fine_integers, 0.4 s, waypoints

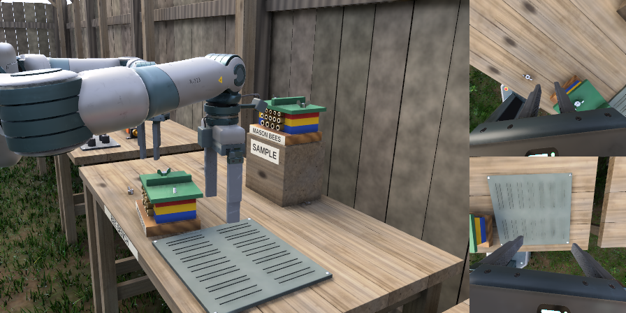R 537 -469 178, 0 0 -100, 0 -100 0, 128. L 479 72 136, 1 -1 -100, 82 -58 1, 36. Base. Camera 289 -1192 495, 34 90 -28, 94 -35 2
53747,-46874,17806,31409,2,-3,12800,47891,7227,13581,27801,14421,55,3577,0,0,0

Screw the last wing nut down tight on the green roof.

53768,-46862,17796,31402,2,-5,12800,42460,11992,6164,20006,24136,52,3577,0,-5,5
